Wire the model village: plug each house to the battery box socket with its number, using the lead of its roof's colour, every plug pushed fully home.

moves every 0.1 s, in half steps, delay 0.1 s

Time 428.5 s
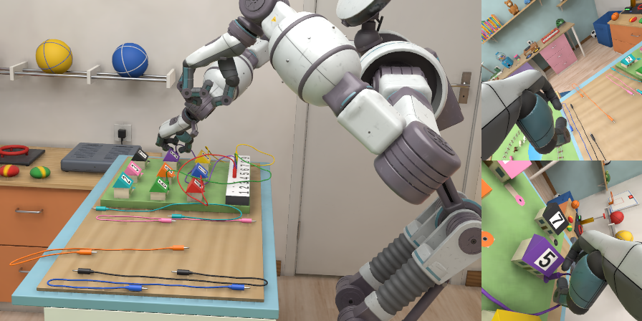C517 R448656791512584553403500523006t524539633i526577635m508554593e533562839 L485576593500600500600500490007t524461633i526421635m509446593e583581524

hold
hold
hold
R499502506t500503500i501497500
R499502510t500504500i501495500
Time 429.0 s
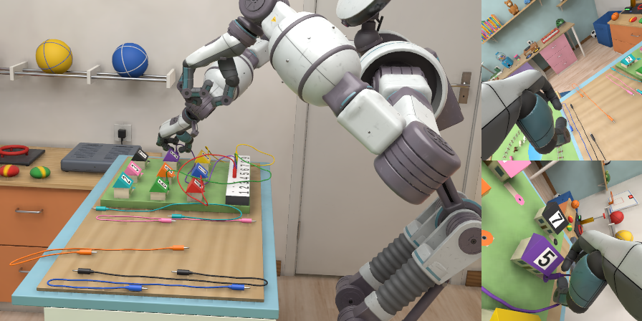C517 R448656791512584553403500523005t524540633i526576635m508554593e533562839 L485576593500600500600500490007t524461633i526421635m509446593e583581524

R499502510t500504500
Rt500504500i500495500
Rt500503500i500495500
R500502500t499503500i500495500
Rt500499500i500499500
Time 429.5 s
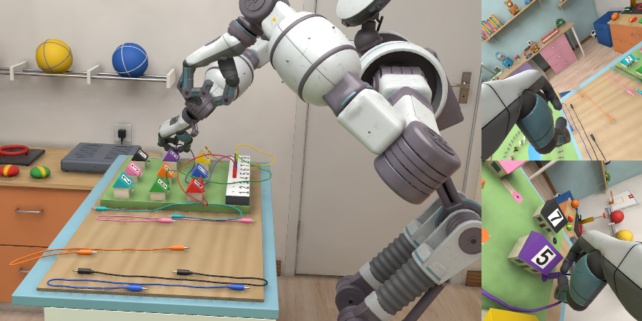C517 R448657793512584553403500523000t524545634i527570636m508554593e534562840 L485576593500600500600500490007t524461633i526421635m509446593e583581524

R500504500t500506497i501494497m500500498
R502510500t502512493i502489493m501499496
R506514499t502516491i503485491
R508518499m500500496
R506516499m500500496
